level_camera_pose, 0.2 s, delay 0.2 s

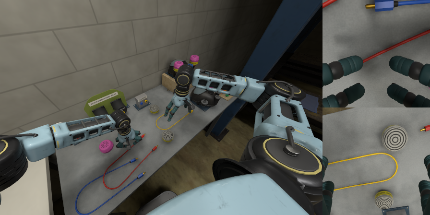R 91 441 382, 0 100 0, -88 0 -47, 112, tips 19 -66 131, 19 66 131, -19 66 131, -19 -66 131. L -178 591 277, -1 100 0, -93 -1 -36, 26, tips 19 21 110, 19 -21 109, -19 -21 109, -19 21 110. Base. Camera 670, 0 73 69, 100 0 0
R523610345500600500412500453112t500500500i500500500m500500500r500500500 L456648319499600500407499464026t500500500i500500500m500500500r500500500 B500500500

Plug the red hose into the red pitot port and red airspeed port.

R522611347500600500412500453112 L455648320499600500407499464025t500500499r500500499
